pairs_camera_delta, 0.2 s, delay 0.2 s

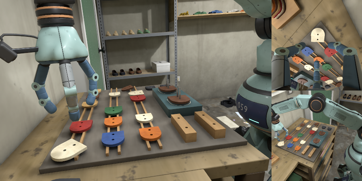R -128 31 349, 7 96 28, -41 -23 88, 71, tips 0 -43 147, 38 22 147, -38 22 147. Base. Camera 229, -7 -96 -28

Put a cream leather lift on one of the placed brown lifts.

position x=-19 y=+18 z=-11 rotation rx=+0.7 ry=+10.7 rz=+3.5 thumb thumb_x=+0 thumb_y=+0 thumb_z=+0 index index_x=+0 index_y=+0 index_z=+0 middle middle_x=+0 middle_y=+0 middle_z=+0 | base forward=+0 left=+0 turn_left=+0.0
